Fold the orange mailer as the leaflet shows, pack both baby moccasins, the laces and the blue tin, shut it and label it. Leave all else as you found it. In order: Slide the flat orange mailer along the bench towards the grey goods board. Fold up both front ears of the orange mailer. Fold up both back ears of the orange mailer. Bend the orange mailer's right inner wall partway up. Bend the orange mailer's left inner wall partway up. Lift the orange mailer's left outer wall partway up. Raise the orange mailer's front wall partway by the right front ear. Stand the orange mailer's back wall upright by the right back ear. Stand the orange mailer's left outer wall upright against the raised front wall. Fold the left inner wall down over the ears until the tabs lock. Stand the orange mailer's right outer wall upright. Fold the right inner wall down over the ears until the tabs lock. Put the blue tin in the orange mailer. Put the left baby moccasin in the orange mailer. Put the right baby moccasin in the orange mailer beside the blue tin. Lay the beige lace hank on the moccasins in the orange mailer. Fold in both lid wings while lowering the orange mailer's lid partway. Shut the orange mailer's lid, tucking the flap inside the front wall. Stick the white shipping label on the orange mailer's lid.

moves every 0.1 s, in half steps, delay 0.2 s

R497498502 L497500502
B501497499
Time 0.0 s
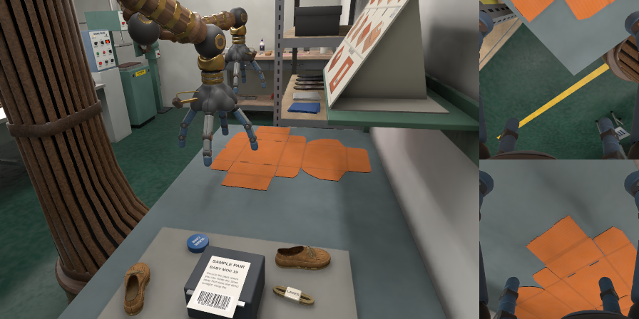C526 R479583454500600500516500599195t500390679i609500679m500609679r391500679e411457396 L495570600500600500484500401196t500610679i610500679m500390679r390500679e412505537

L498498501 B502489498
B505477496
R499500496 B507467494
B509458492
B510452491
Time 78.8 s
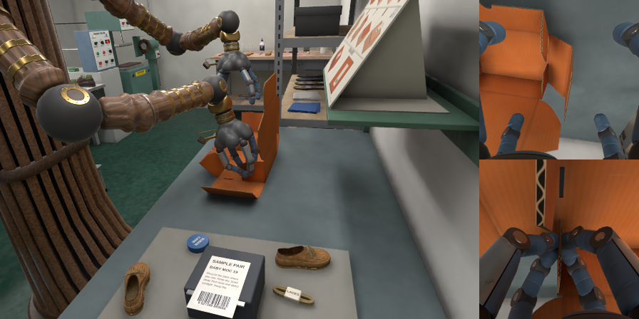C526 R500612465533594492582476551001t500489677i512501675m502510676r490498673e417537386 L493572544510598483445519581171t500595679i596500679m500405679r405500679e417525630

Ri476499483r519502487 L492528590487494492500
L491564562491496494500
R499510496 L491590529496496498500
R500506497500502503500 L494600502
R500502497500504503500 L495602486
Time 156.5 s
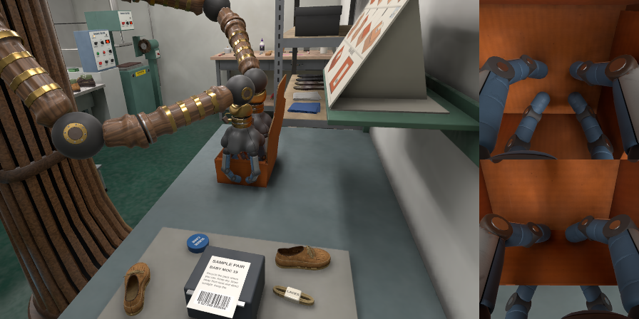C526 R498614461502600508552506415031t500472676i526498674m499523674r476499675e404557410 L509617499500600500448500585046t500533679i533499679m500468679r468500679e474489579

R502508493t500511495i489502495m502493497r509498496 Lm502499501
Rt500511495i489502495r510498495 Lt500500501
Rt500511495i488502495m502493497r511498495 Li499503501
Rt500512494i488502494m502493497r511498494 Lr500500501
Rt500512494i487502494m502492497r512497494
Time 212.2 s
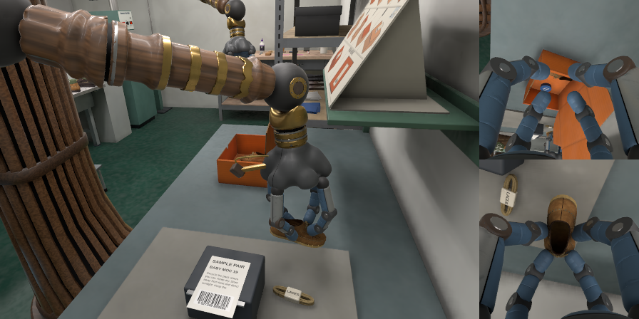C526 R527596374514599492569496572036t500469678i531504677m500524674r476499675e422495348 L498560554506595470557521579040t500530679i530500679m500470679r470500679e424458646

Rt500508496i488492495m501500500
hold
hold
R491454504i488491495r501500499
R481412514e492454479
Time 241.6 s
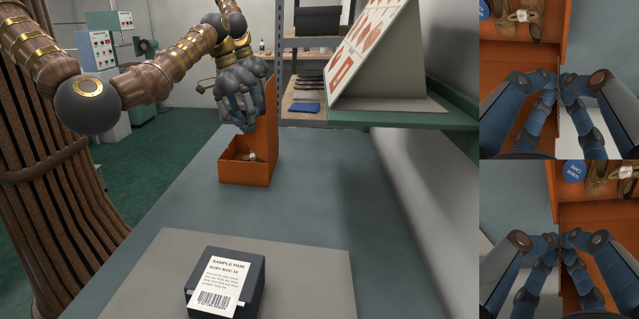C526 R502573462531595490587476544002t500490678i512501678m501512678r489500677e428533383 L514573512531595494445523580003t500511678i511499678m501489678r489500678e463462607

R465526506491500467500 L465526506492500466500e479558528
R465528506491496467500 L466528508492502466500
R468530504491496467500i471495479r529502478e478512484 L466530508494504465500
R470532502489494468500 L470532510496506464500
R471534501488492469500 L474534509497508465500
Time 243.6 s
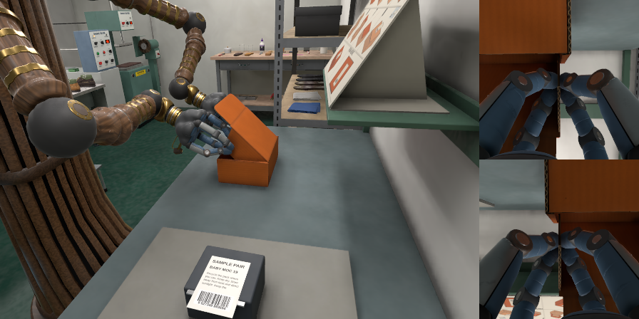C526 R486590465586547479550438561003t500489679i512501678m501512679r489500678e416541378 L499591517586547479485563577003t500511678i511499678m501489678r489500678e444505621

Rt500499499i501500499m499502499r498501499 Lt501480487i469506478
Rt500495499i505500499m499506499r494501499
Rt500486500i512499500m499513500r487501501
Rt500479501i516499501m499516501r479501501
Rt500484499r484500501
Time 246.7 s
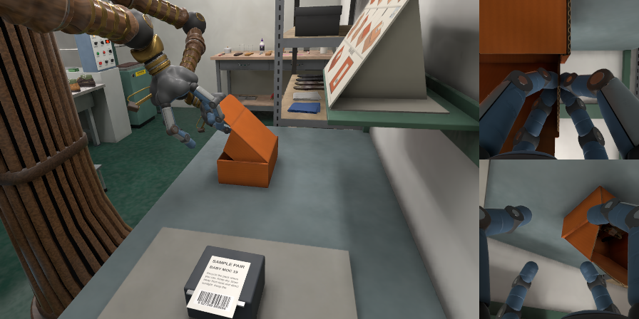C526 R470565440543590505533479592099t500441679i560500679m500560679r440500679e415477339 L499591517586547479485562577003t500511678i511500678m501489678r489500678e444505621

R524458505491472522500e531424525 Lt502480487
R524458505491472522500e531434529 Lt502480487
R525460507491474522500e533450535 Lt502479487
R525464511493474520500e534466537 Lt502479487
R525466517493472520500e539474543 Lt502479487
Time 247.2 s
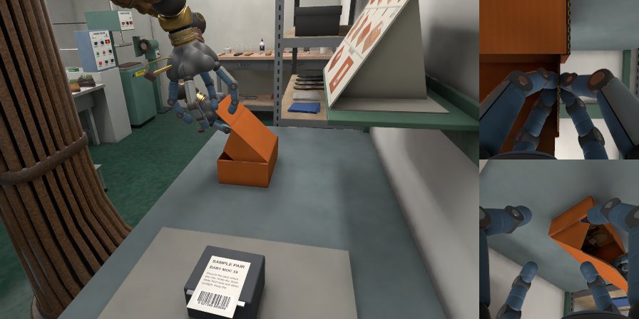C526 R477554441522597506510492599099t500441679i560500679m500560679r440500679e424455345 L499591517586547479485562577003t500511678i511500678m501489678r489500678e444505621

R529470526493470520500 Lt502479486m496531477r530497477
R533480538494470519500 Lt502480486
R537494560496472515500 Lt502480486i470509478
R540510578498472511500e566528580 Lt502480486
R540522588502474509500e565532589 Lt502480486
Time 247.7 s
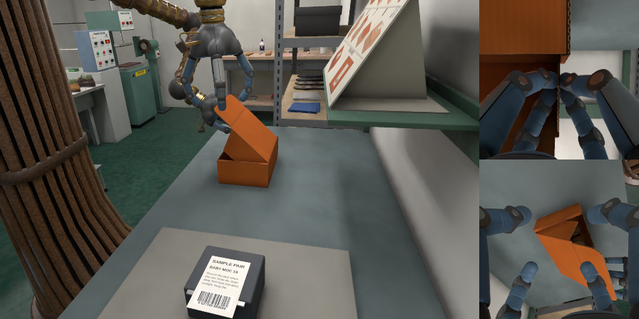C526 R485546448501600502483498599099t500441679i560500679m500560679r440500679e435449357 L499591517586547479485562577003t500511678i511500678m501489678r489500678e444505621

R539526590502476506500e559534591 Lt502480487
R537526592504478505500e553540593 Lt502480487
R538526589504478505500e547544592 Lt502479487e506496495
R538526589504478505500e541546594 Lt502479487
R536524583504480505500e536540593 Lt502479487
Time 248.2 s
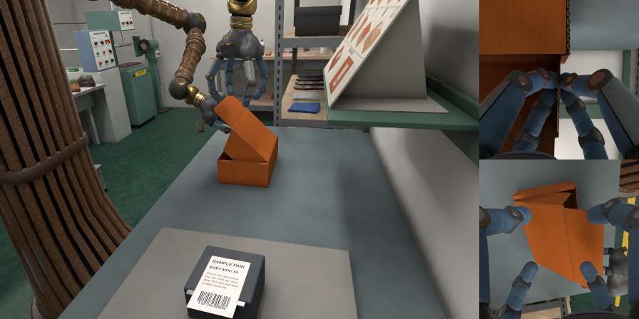C526 R496551471491600502460494592099t500441679i560500679m500560679r440500679e452457381 L499591517586547479485562577003t500511678i511500678m501489678r489500678e444506621

R519516550504488502500e521526559 Lt502479486
R503504515e506512518 Lt502479486
Lt502479486
R497498492 Lt502479486
Lt502479486
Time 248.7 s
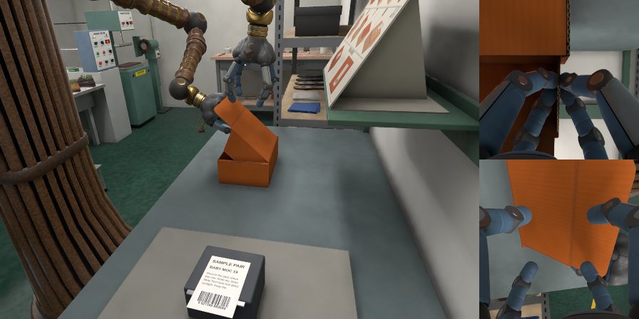C526 R504556489485599503448490585099t500441679i560500679m500560679r440500679e459465399 L499592517586547479485562577003t500511678i512500678m501489678r489500678e444505621

Lt502479486
R493504500 Lt502479486
R484512502 Lt502479486
R477518502 L499496498t502479486
R476520501 L499492498t502479486
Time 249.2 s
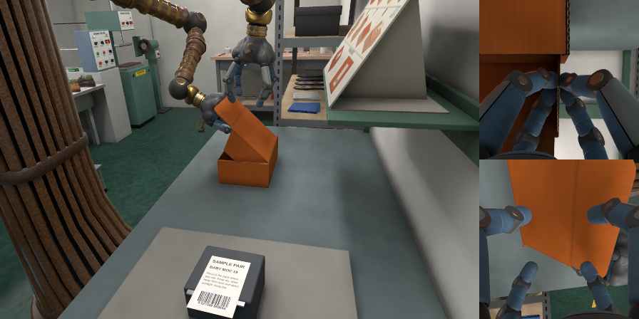C526 R503557488486599503448490585099t500441679i560500679m500560679r440500679e459465399 L499591517586547479485562577003t500511678i512500678m501489678r489500678e444505621

R480514500500498500500 Lt501489494i484504491m498516490r516498490
R489506498 Lt500499500i499500500m500501500r501500500
Lt500501500i501500500m500499500r499500500
Lt500501499i501501499m500499499r499500499
Lt500502499i501501499m499499499r498500499
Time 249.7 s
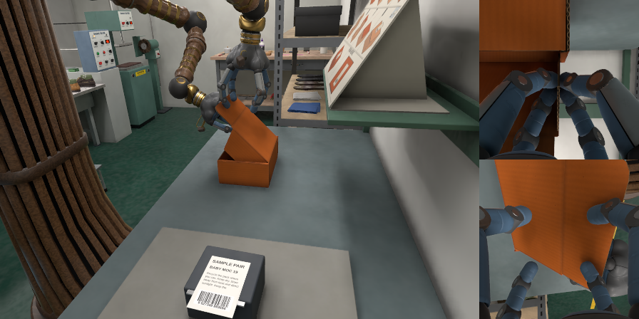C526 R499561489486599503447490584099t500441679i560500679m500559679r440500679e459467398 L499591517586547479485562577005t500511679i512499679m501487679r488500679e444504621

Lt500503499i502501499m499498499r498500499
Lt500510500i509501499m499491499r491500500
Lt500517501i516501500m498484500r486500501
Lt500516501i516501501m499484501r484500501
Lt500509501m499490501
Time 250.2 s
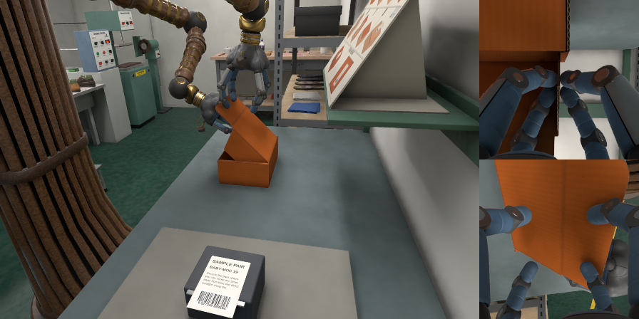C526 R499561489486599503447490584099t500441679i560500679m500559679r440500679e459468398 L499591517586547479485562577014t500517678i517499678m501483678r484500678e444504621

Li504500501
Li501500500
hold
hold
Rm501501500
hold
L498496497
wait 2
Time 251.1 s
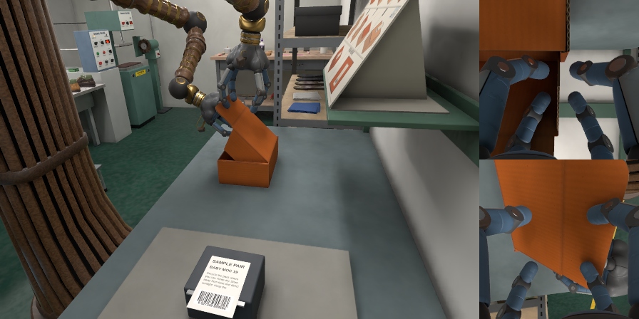C526 R499561489486599503447490584099t500441679i560500679m500559679r440500679e459468398 L499591517586547479485563577044t500532679i532500679m500469678r468500679e444504621

hold
L474486505
L452474508
L444468511
L449470518e487484522
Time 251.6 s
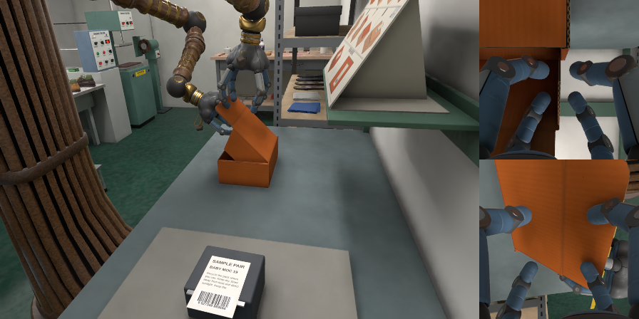C526 R499561489486599503447490584099t500441679i560500679m500560679r440500679e459468398 L496589518586547479485562577044t500532679i532500679m500469678r468500679e444504622

L469478552501500502500e478456541
L494486584502502503500
L512492578509504513500e465422558
R494500499 L523496552516508525500e478426538
R484512499e501502504 L526498528520508530500e508424514
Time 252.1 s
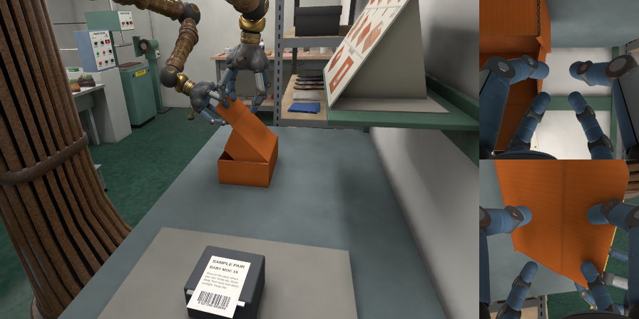C526 R499561489486599503447490584099t500441679i560500679m500560679r440500679e459468398 L488583532584549479484561578044t500532679i532500679m500468678r468500679e437495633

R476526501 L524498519521508532500e539408486
R471532504 L525498514521510532500e545406477
R471534504 L526498515521510532500e546406468
R471536504 L525498517521510532500e553402454
R472536503 L525498517521510532500e549414449
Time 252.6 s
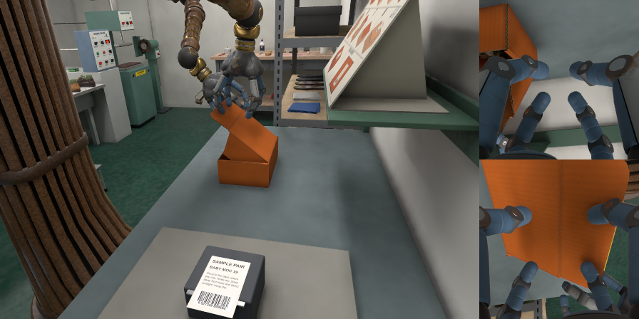C526 R494567490486599503447490584099t500441679i560500679m500560679r440500679e459469397 L495584540565574484477539589044t500532679i532500679m500468678r468500679e439473635

R475536503 L528498514520510530500e540434453
R475538503 L532500514520512530500t500496499i497500500m500502500r503500500e537450453
R477538502 L537504510520516530500t500494499i495500500m500504500r505500500e537462453
R480538503 L542506506516520528500t500495500e536476454
R481542501500500497500 L549506499512526523500t500496500i495500500m500504500r505500500e530498463
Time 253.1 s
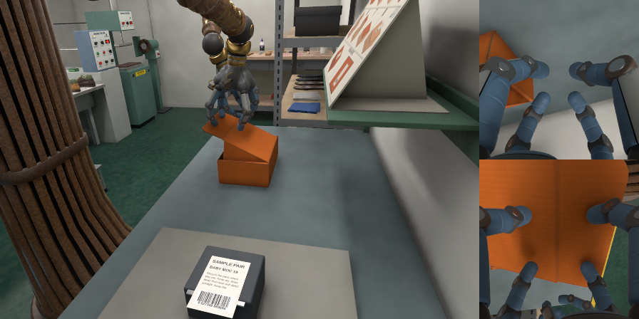C526 R487578492486599503447490584099t500441679i560500679m500560679r440500679e459474398 L503585544540592494480515597041t500530679i530500679m500469679r470500679e450453624

R484542502499500496500 L554508493509530518500t500496500i495500500m500504500r505500500e524526475
R486540501499500496500 L555512487502534513500t500495500i495500500m500504500r505500500e522530476
R486538501499500496500 L557512483499536508500t500496500i495500500m500505500r505500500
R490524500 L559512479498538507500t500496500i495500500m500505500r505500500
L559512479498538507500t500495500i495500500m500505500r505500500
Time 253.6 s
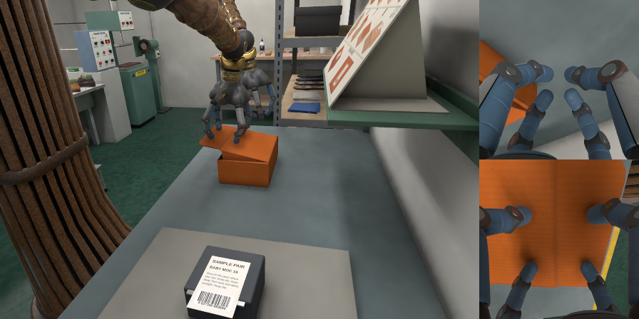C526 R484589492488599503447491585099t500441679i559500679m500560679r440500679e458480399 L518588543521598493506505600028t500522679i523500679m500475679r477500679e457453616

L560512481498538507500i494500500m500505500r506500500
Rm499500500 L559512479498538507500t500495500i494500500m500505500r506500500
L558514475498538504500t500495500i494500499m500505500r506500499e526564458
L556516469497536502500t500495500m500505500e528562450
L551518455494536502500t500499500i498500499m500501499r502500499e529570441
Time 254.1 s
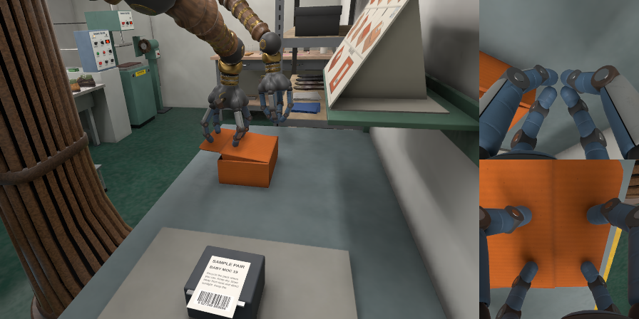C526 R483591493489599503447492585100t500441679i560500679m500560679r440500679e458482399 L534592537509598485540510591014t500516679i515500679m500482679r485500679e462464608

L541524440494536502500t500496498i493500497m500506497r507500497e526572434
Rm500499500 L524530421492532499500t500499500i499500500m500503500r501500500e524566431
L507532405489528495500t500498499i497500499m500503499r503500499e519562434
L495534399488524494500t500497498i496500498m500504498r504500498e515558437
L490534398488520494500t500499500i499500500m500501500r501500500e513554436
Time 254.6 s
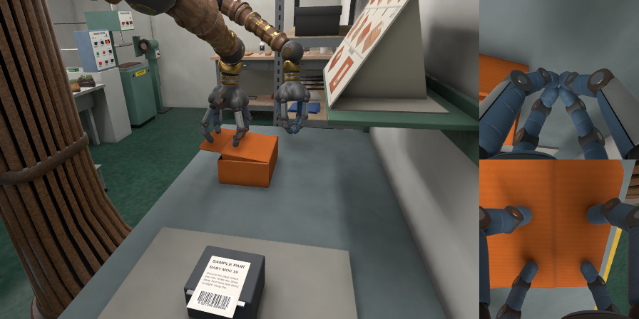C526 R483591493489599503447492585100t500441679i560500679m500560679r440500679e458482399 L545600520501597476567517572007t500513679i512500679m500487679r488500679e469481593

L489532397488518494500e508554437
L489534397488518494500e505556432
L489534397488520494500i499500500r501500500e503556426
L490530405488518494500e501550427
L492518442494510495500e499534451
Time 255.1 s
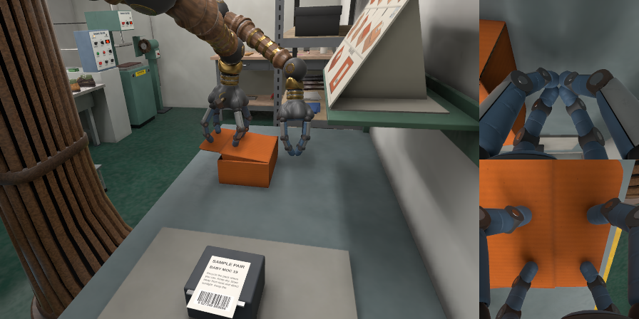C526 R483591493489599503447492585099t500441679i560500679m500559679r440500679e458482399 L543610492498594466581522555007t500513680i512500679m500487679r487500679e472494577

Lr501500499
hold
hold
Rm500501500 L497498500
hold
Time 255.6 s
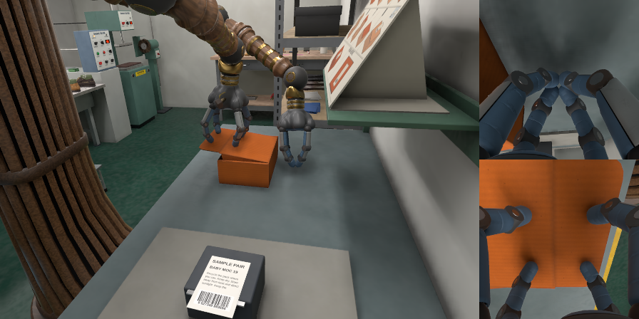C526 R483591492489599503447492585099t500441679i560500679m500559679r440500679e458482399 L542613481498593462585522549007t500513680i512500680m500486679r487500679e472500569

L494500499
L487504502
R494506499498500491500 L481508504
R490518500495500476500 L481508504500498500500
R486524501494498468500 L485506503
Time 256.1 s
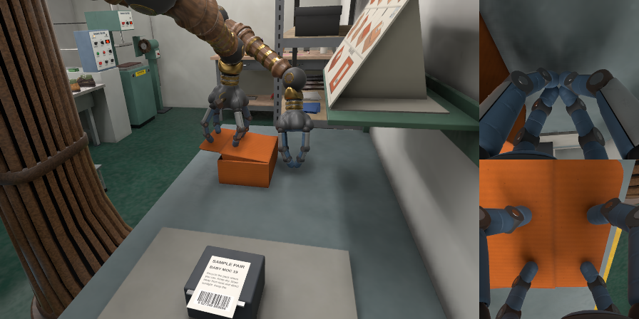C526 R483591492490599502447493585099t500441679i560500679m500560679r440500679e458482399 L541614482498593462585522549007t500513680i512500680m500487679r487500679e471501569

R486524501491498464500e507490520
R486520501491500464500e509494528
R487518502492500466500m500499500e508502534
R490518500494500465500
R494518499493500463500
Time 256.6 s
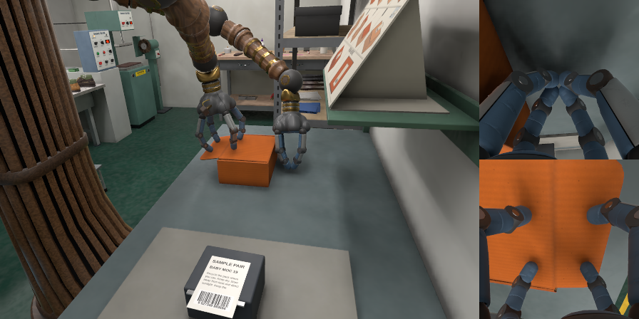C526 R481597493520598495448515584099t500441679i560500678m500560679r440500679e460479403 L539616482499592462584522550007t500513680i512500680m500487679r487500679e471501572

R494520499493500463500i500501501m501500501
R494520499493500463500 L497498500
R497518500493500463500e501534549
R499518498493500463500i503503502e500532554
R499504498
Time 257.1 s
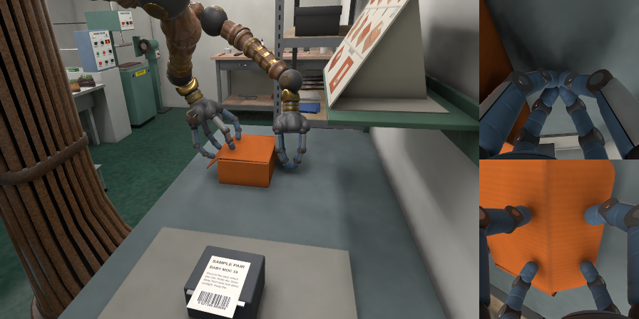C526 R481601493550586489456537582099t500441679i557498678m500559679r440500679e461484413 L539616482499592462584522550007t500513680i512500680m500487679r487500679e471501571

R500478497501500504500i503503502m500501500
R502460496505500524500i503502501 Li499500499
R501452494508500531500m499501499
R499448496506500532500i500499500
R499444498506500532500i499498499e497452455 Li499500499
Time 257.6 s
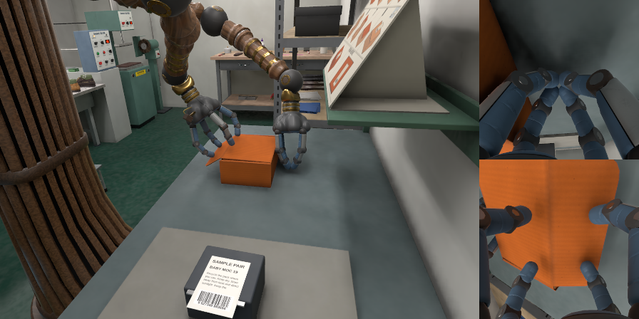C526 R480596493551585489456537582099t500441679i561502680m500559679r440500679e462483416 L539616482498592462584522549007t500513680i512500679m500487679r487500679e471501571

R496432501507500530500i498498499e496444458
R493414500506500525500
R471430504505500521500
R439474512502500513500m500499500
R415510516500500507500e503518515
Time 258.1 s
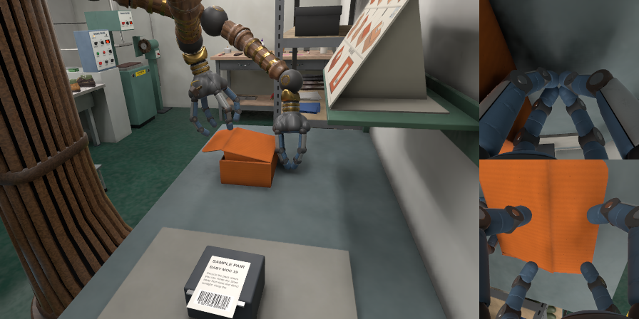C526 R479579493527596494449519584100t500441679i560500679m500560678r440500679e461468404 L539616483498593462584522550007t500513680i512500679m500487679r487500679e471501572

R409524517501500504500e505526526
R410526519501500504500e504532529
R409528517e504538532
R429520512500500503500
R465510506
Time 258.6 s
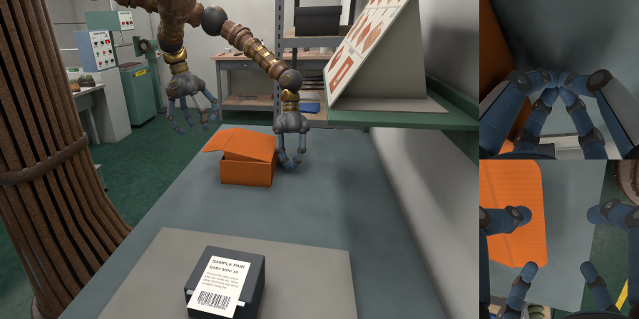C526 R456583498521598496448515584099t500441679i560500679m500559678r440500679e461472408 L539616482498593462584522549007t500513680i512500679m500487679r487500679e471501571

hold
hold
Li499500500
R499522498 L497498500
R498562497500498500500 L498498504500498500500
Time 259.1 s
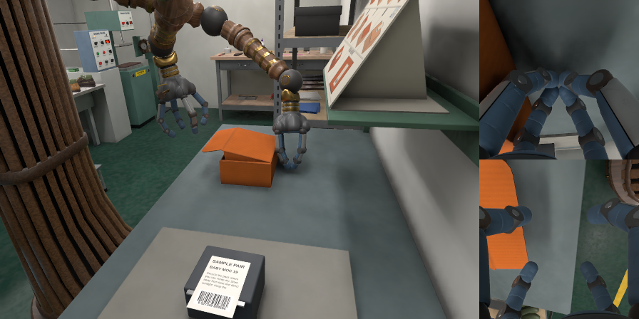C526 R449585500520598495448515584099t500441679i560500679m500559678r440500679e462476412 L539616482498593462584522550007t500513680i512500679m500487679r487500679e471501571

R505582494e494548502
R520572493e493540498 L498498501
R531544492e496520491
R537512490500500497500e499496486
R542490489
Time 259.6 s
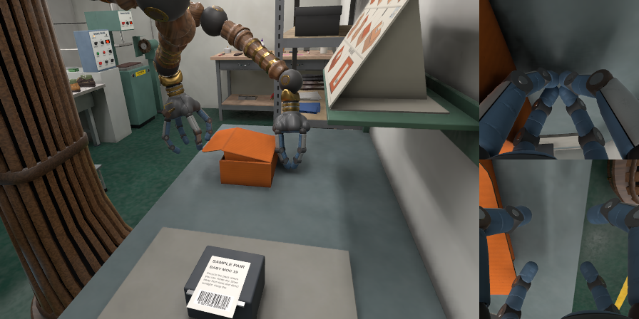C526 R452601499520598495447515583099t500441679i560500679m500559678r440500679e461485413 L539616483499592462584522550007t500513680i512500679m500487679r487500679e471501572

R546484488501500494500
R549486489r495496501
R551490488499502496500r494495501
R549492489498502494500r493495501 Li499499499
R546494488r493495501e501486494
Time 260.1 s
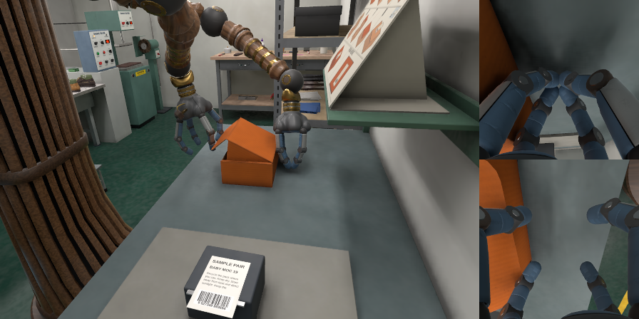C526 R464600496523597495446517583099t500441679i560500679m500559678r445503678e461482409 L539616483498592462584522549007t500513680i512500679m500487679r487500679e471502572

R540496490500502497500r493496501e501486494
R538496492499502496500
R531500492r494497500
R524506495r495497500
R514512495500500497500
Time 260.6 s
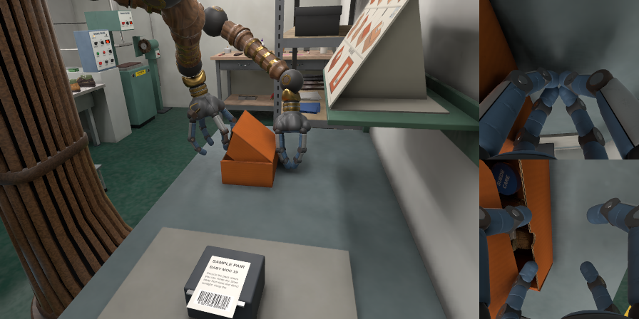C526 R476599494527596494448520583099t500441679i560500679m500559678r441499679e461479408 L539616483498592462584522550007t500513680i512500679m500487679r487500679e471502572

R505518496
R499518498r498499500
Rr499500500
hold
hold
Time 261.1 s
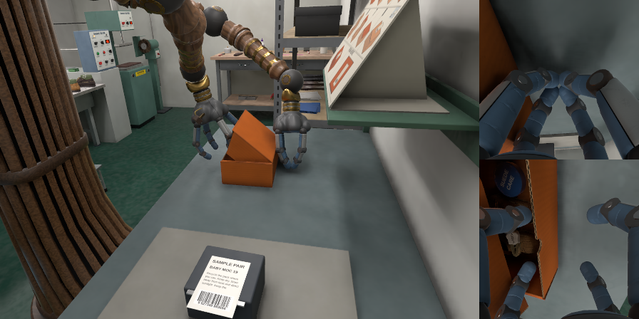C526 R479603493528596494448520583099t500441679i560500679m500559678r438498679e460482408 L539616483498592462584522550007t500513680i512500679m500487679r487500679e471502572

R496500498499500496500r500501500 L502464499e507478500
R493502498498498491500 L506426498i498499499e511454512
Rr501500500 L506404498i498500499e512444516
L500398497i499500499e510444517
L498394497i499500500e507442520
